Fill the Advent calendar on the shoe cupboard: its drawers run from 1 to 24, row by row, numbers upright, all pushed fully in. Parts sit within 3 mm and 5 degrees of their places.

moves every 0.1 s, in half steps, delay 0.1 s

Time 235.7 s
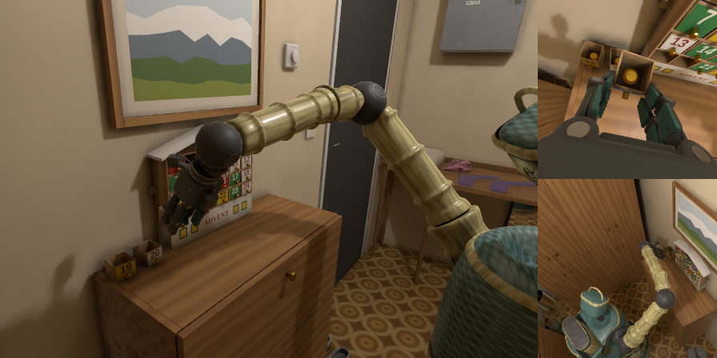C518 R449575421457582537567501575049e562515479

R544440565506504506500e565480540
R544442565507504504500e561484537
R537448561505504504500e554488533
R527456553503504503500e546494528
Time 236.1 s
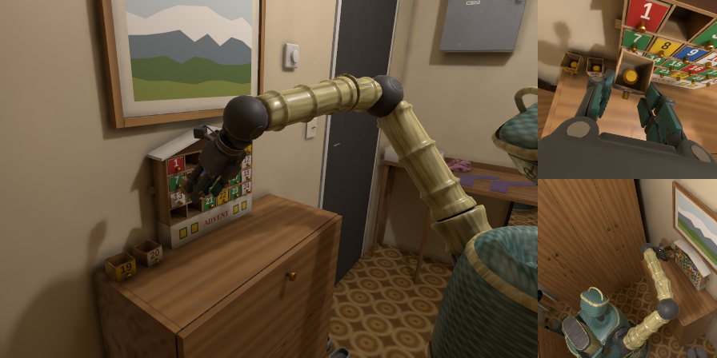C518 R458562436454579542568501573049e576511488

R512464546503504503500e531498521
R502476539
R493486527
R489494515
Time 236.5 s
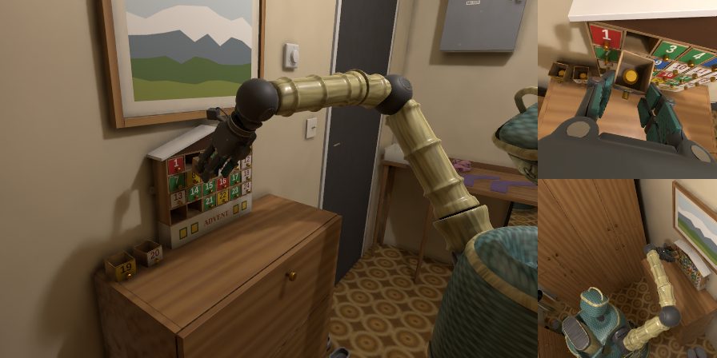C518 R462554446454577544570501571049e583510494

R492498506
hold
hold
hold
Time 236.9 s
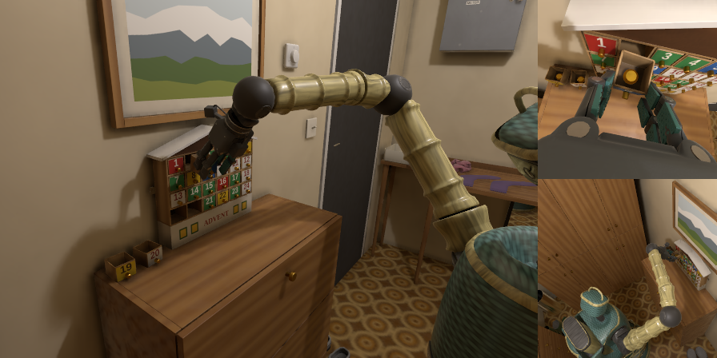C518 R460554448454577544570501571049e583510494

hold
R497500501
R494500504
R492502506
R492502506
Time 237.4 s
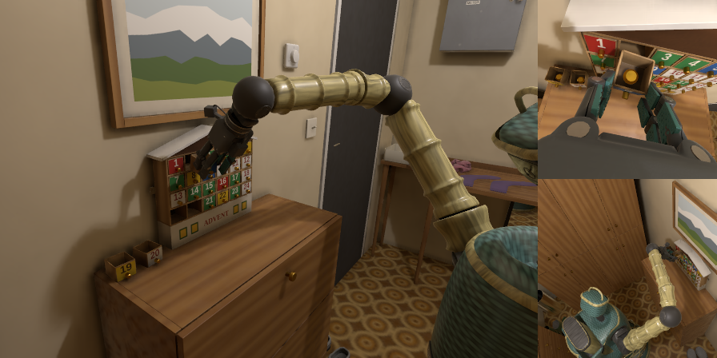C518 R460554449454577544570501571049e583511494

R492500506
R492500506
R493504502
R494506498
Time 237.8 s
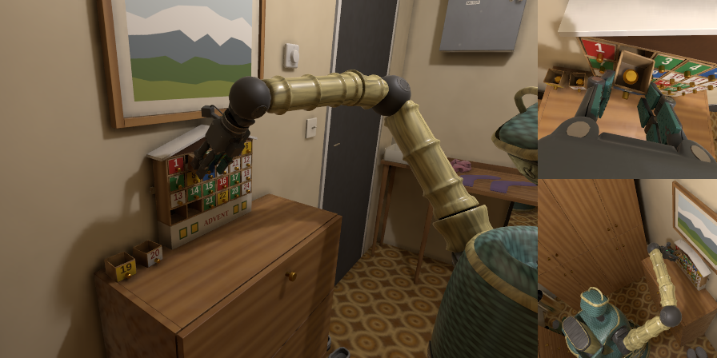C518 R458554450454577544570501571049e582511494

R496508494
R495506496500498500500
R494502500499496497500
R492498504496494494500
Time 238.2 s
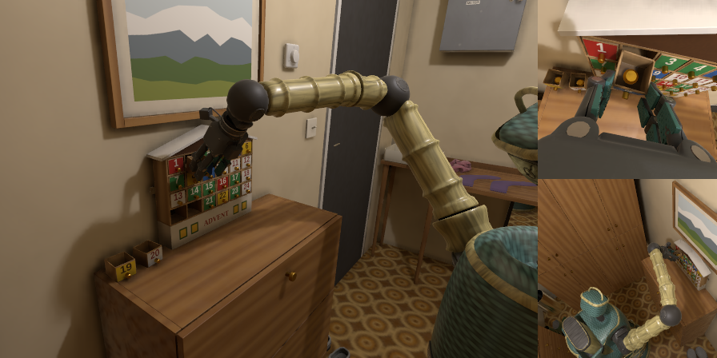C518 R457555450454577544570501571049e581511493

R491498508494492494500e494516519
R494498506494490494500e495518522
R493498508494490494500
R493496508494492492500
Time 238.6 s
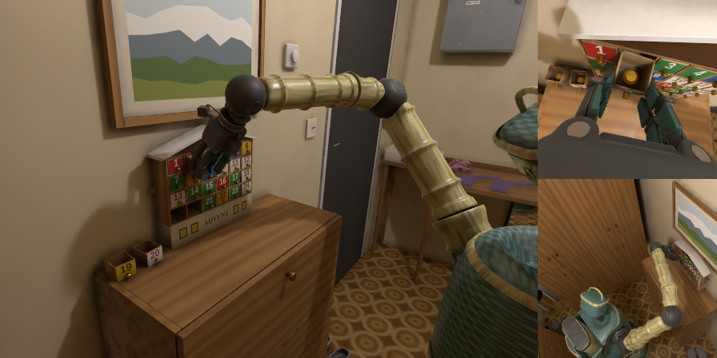C518 R456554451455580540567501574049e581513496

R494496506494492492500
R496496507494492494500
R496496507496492494500
R496496507496494494500
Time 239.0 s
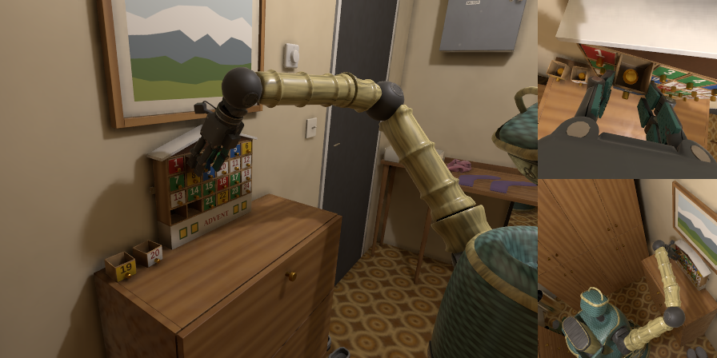C518 R455553453458584534563500578049e580516498

R496496507496494494500
R493496508
R491498508
R492498506
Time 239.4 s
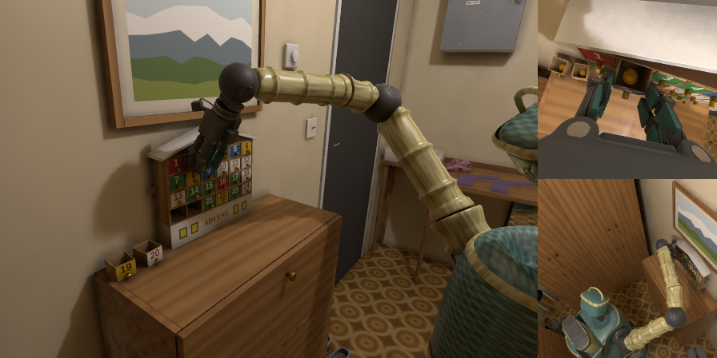C518 R454553455459586530559500581049e579517500

R492498506
R494500506
hold
R498500499500500500500
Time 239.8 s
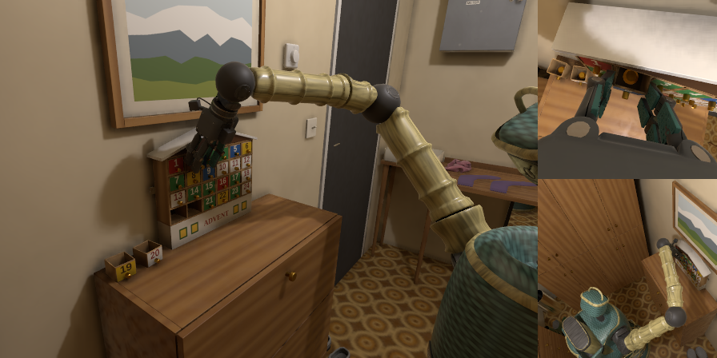C518 R452553456459586530559500580049e578517499

hold
hold
R500500500500500500512
hold
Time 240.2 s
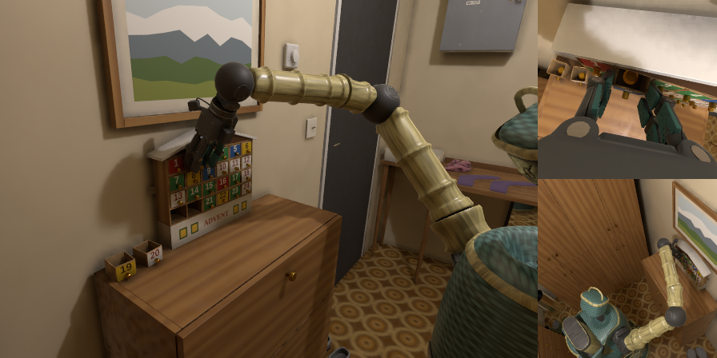C518 R452553457459586530559500580049e578517499

R501498498
hold
R509500492e503502505
R523506482e510500508
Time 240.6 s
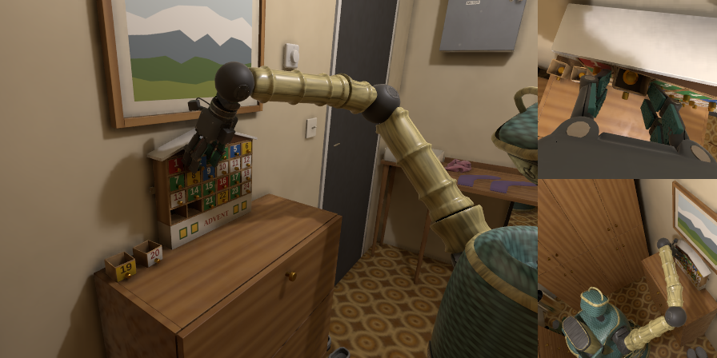C518 R452552456459586530559500580061e578517499

R528506478e515498507
R520502484e511496504
R509502491498500499500
hold
